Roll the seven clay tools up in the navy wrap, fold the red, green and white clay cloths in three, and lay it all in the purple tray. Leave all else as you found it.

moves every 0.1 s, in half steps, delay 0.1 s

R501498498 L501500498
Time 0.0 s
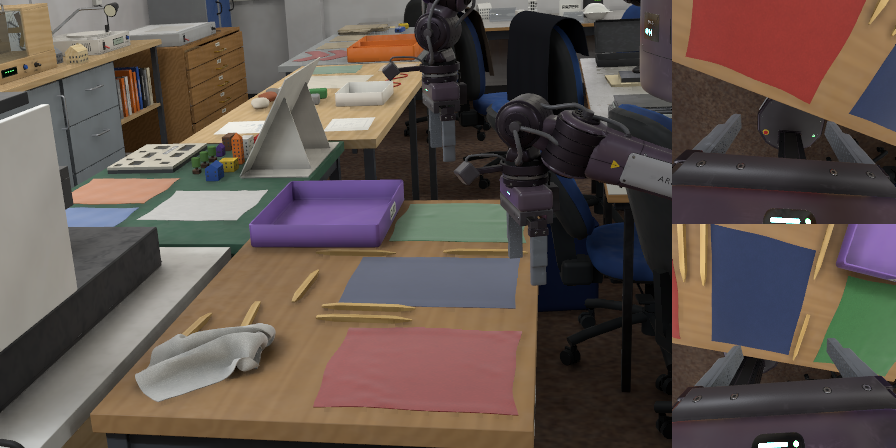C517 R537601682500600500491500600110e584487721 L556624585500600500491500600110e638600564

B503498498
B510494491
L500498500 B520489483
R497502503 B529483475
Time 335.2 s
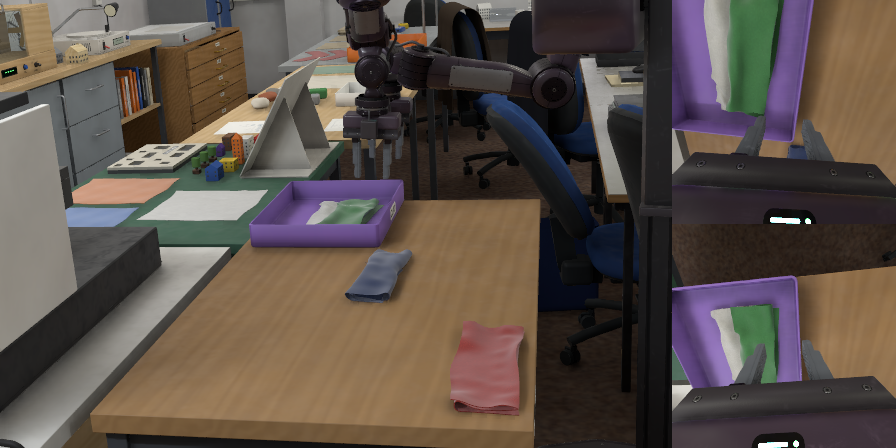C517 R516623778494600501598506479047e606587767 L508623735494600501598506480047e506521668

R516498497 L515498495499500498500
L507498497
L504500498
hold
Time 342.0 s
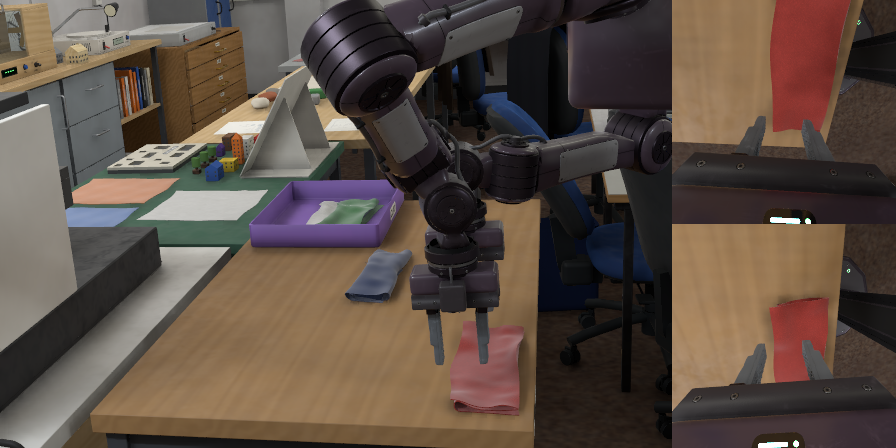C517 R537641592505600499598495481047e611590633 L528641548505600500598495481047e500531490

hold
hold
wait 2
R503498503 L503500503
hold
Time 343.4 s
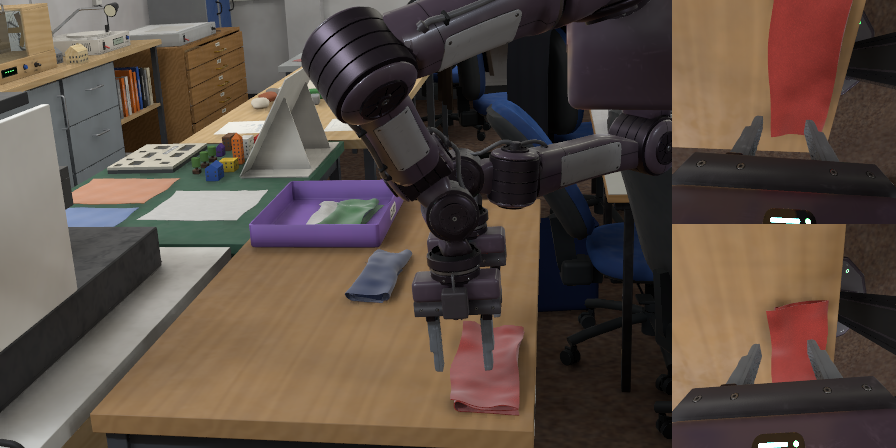C517 R538645593506600499598494481060e614590631 L529645549506600499598494480060e500535493

R509528505500500500500 L505528507
R507522501 L505522502
R503516501500500500500 L504516500
R503514501 L503514501
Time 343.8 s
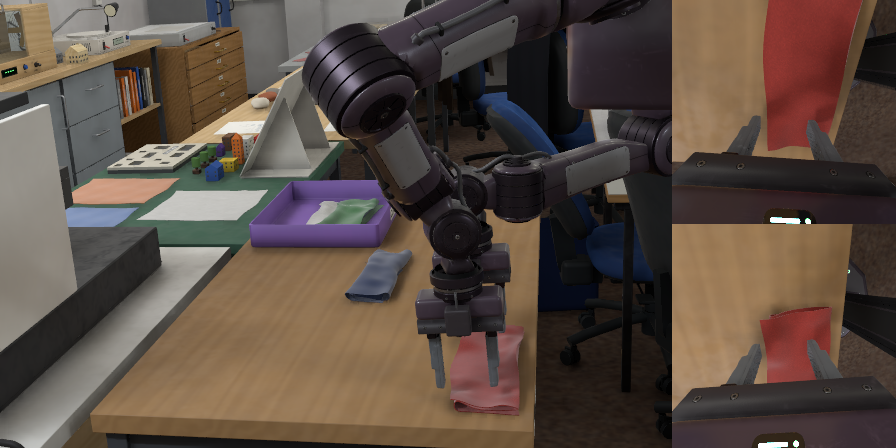C517 R539651594506600499598494481060e616590628 L530651550506600498598494481060e500538496

R503512501 L503512501
R503510501 L503510501
R503506501 L503506501
R503504501500500500496 L503504501500500500496
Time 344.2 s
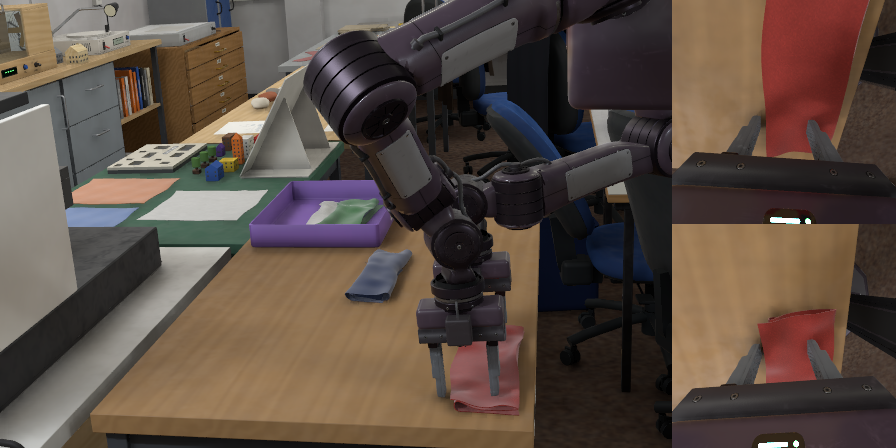C517 R539654594506600499598493481060e617590626 L530654550506600499598494481060e500539496

R504504500 L504502500
R504504500499500498492 L506502499499500498492
R507504501
R509504500501500497488 L511502500499500498495
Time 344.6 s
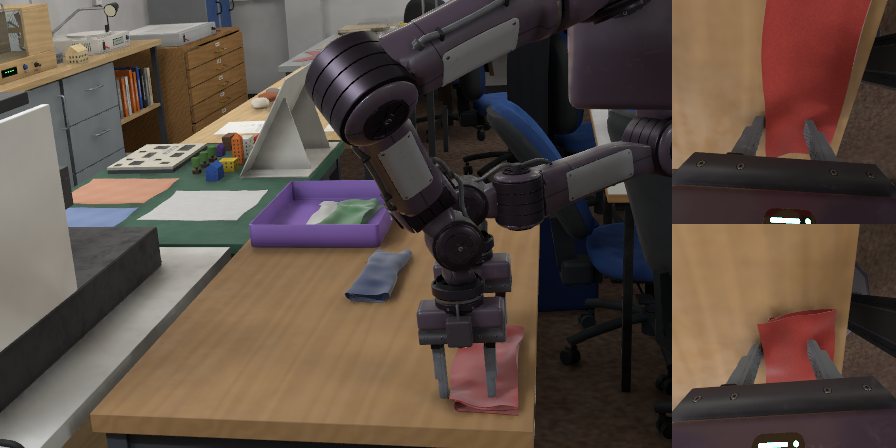C517 R539654594506600499598494481059e617590626 L530654550505600499598494481052e500540496

R513504499500500496500 L513502499
R514502498498500496493 L514502498500500496494
R516504497 L516500497
R513502499500500496496 L516500497498502496495
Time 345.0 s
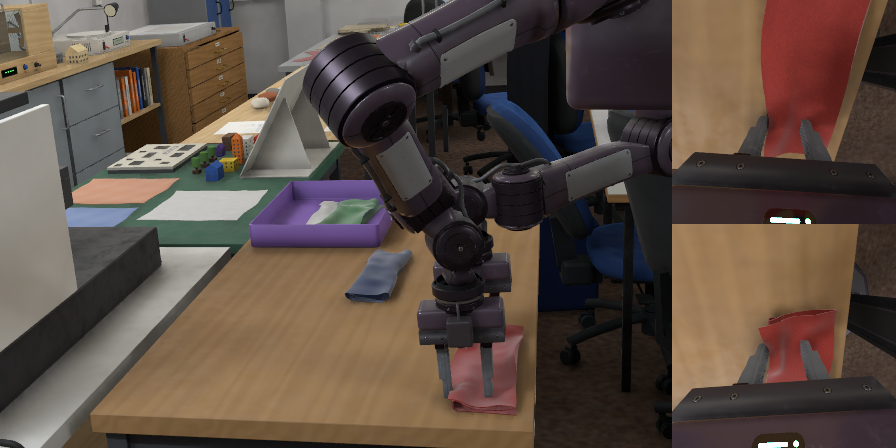C517 R540654594506600499598493480042e617590627 L530654550506600499598494481042e500540496

R514502498 L512502497
R511502500498500496495 L508502499498500496496
R513502499 L510500498
R513502499498500496496 L510502498499500498494
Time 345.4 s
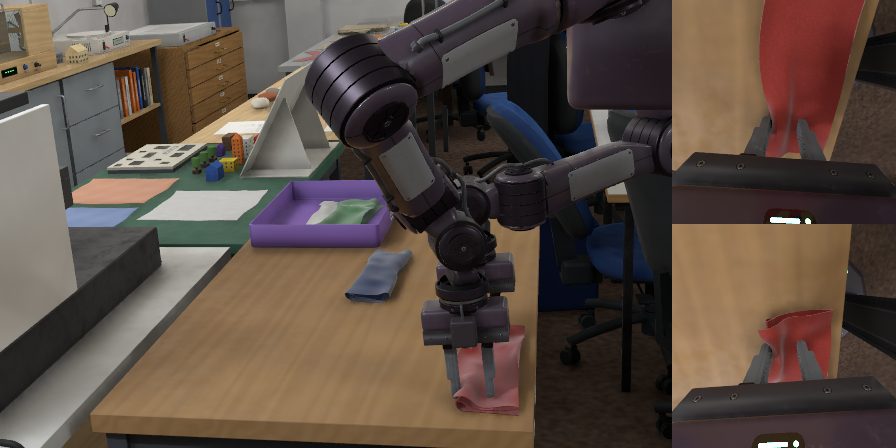C517 R541654593508600498598492480033e618590627 L532654550507600498598492481034e500540496

L513502499499500498500
R511502500501500497495 L511500500500500496496
R513502499 L511500500
R511502500499500498495 L508500499499500498495
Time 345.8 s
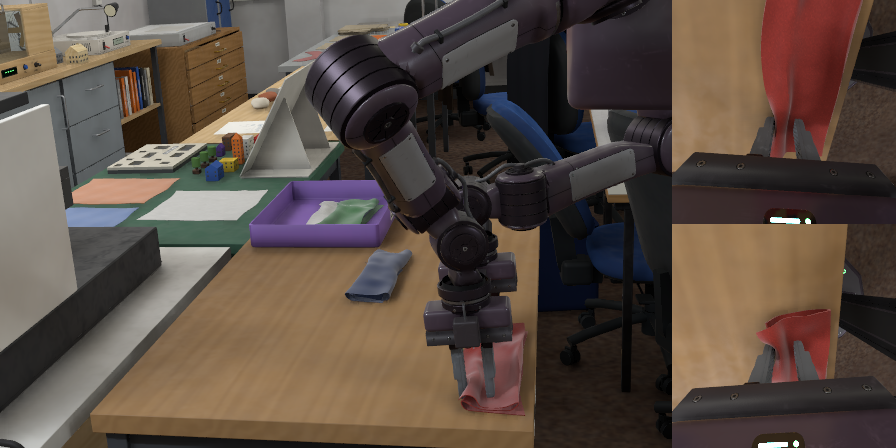C517 R542654593509600499598491480025e618590627 L533654549509600498598491481025e500540496

R511502500498500496500 L510500498
R509502500498500496495 L508500499499500498495
R509502500 L506500499
R509502500499500498495 L504500500500500500496
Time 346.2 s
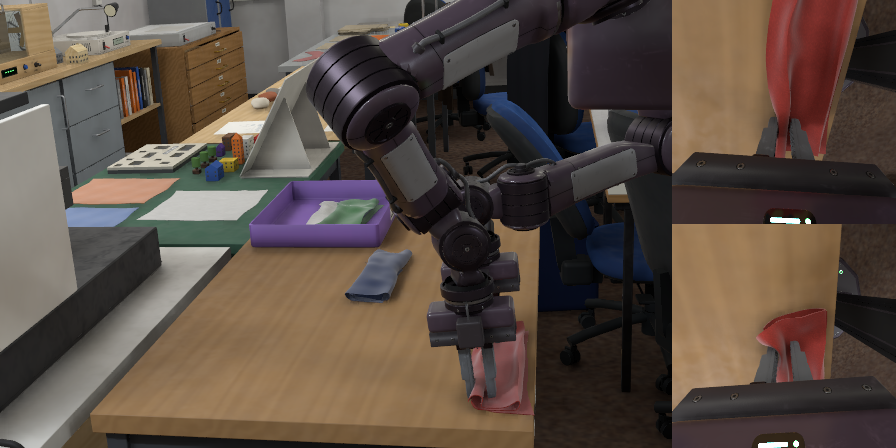C517 R543654593510599498598490480016e618590627 L534654549510599498598490481016e500541496

R509502500 L506500499
R509502500502500499497 L506500499499500498496
L506500499
R507502501499500498497 L504502500500500500497
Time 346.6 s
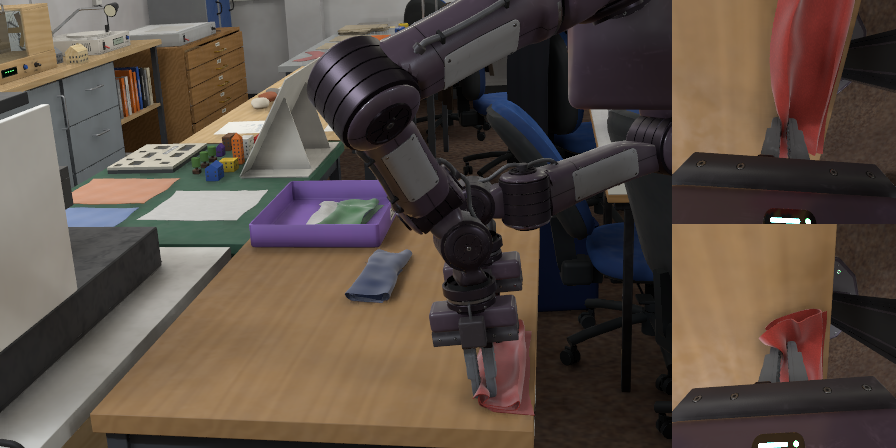C517 R545654592511599498597489481009e618590627 L535654549511599498597489481008e501541496

R509502500 L506502499
R510504502 L505504498e497500508
R508504503 L505504498497500499500
R508504503 L505504498
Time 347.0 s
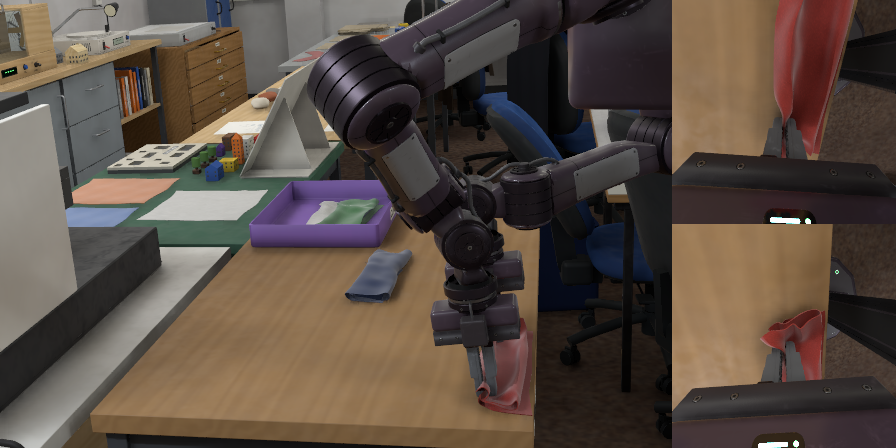C517 R545654592512599497597488481005e619590627 L536654549511599498597489481005e500540496

R507504501501500497490 L505504498500500500490
L505504498500500500500
hold
L501506497
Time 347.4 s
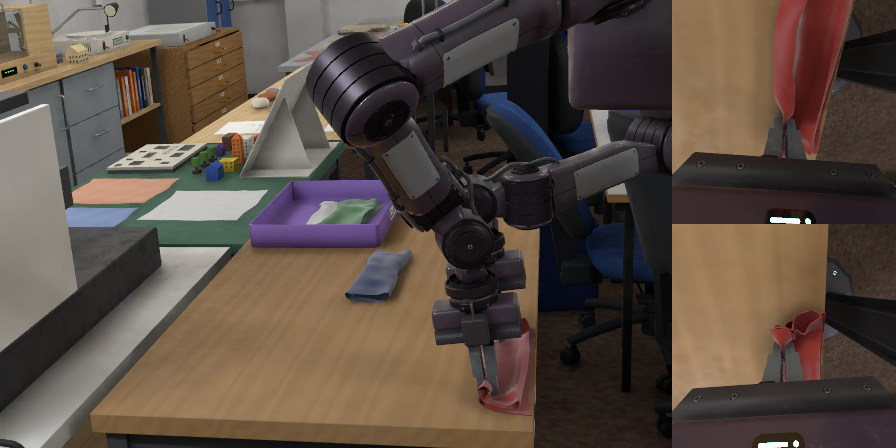C517 R546653592513599498597487481003e618590628 L537653549512599498597488481003e500540496

hold
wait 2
R503506503501500502500
R502504504 L499504498
R502500504501500502500 L497498497499500503500
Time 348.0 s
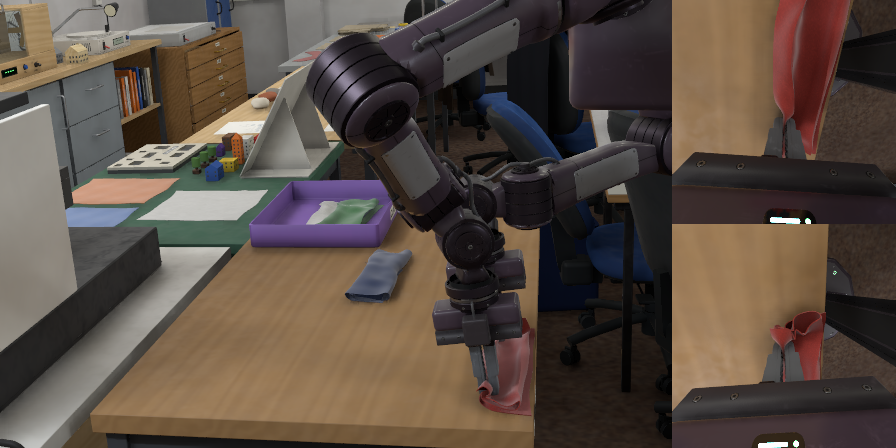C517 R546653592512599498597487481003e619590628 L537653549512599498597488481003e500540497

R500494504502500504500 L495492498500500504500
R495486504501500506500 L493486499501500506500
R493480505501500506500 L494480501501500506500
R493476503502500505500 L495476502501500506500
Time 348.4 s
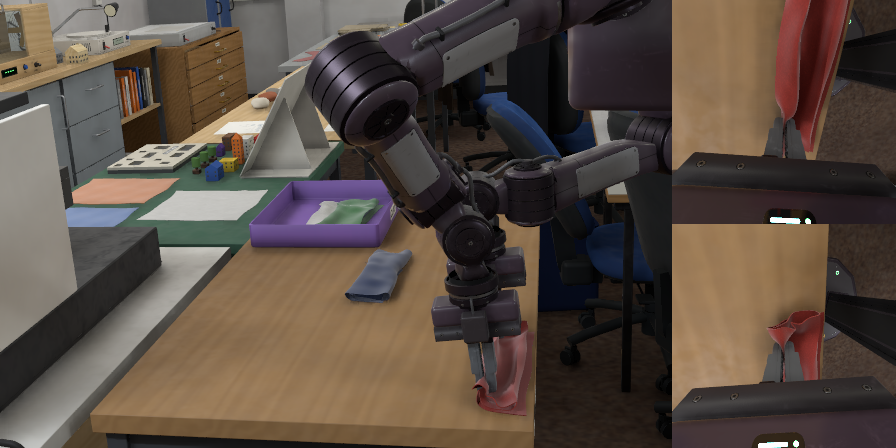C517 R545651593509600498598490481003e619590630 L536651549509600498598491481003e500539495

R495476502502500505500 L496476502501500506500
R496480502501500506500 L497480503500500504500
R499486503 L497484503
R499490503501500502500 L500490500499500503500
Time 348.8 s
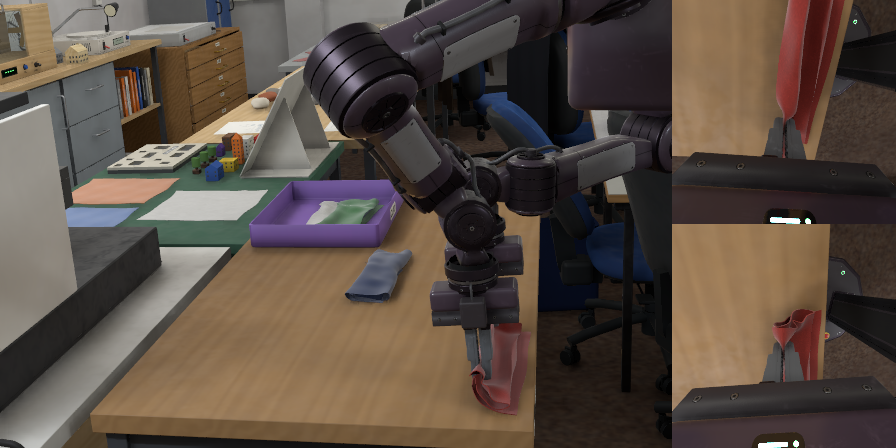C517 R544647593506600499598494481003e617590634 L534647549506600499598494481003e500537494

R498494501501500502500 L500496500
hold
hold
L503498501
